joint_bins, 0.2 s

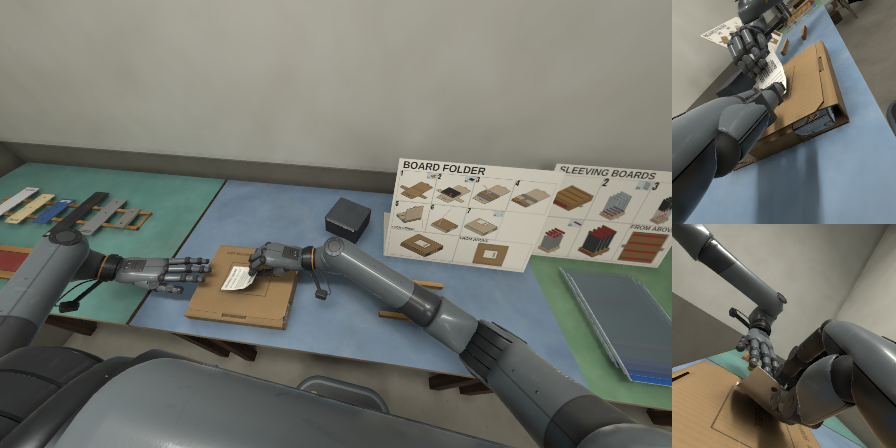R joints 34 11 -59 90 109 -33 -69, 359 282 883, -19 73 -66, -4 66 75, 0, tips 17 40 123, 24 54 124, 6 51 124, -13 48 120. L joints -31 51 30 94 110 -89 -92, 292 503 828, 11 -24 -97, -39 88 -26, 28, tips 58 -103 74, 33 -143 96, 6 -153 101, -22 -144 97. Torso joints 670. Base. Head 12 50. Camera 125 16 1420, 63 13 -77, 21 -98 0

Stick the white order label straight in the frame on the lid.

126 126 131 127 125 123 109 0 128 128 128 128 128 128 128 128 128 128 128 128 128 128 128 128 128 128 128 75 128 128 128 128 128 128 128 128 128 128 128 128 128 128 128 128 128 128
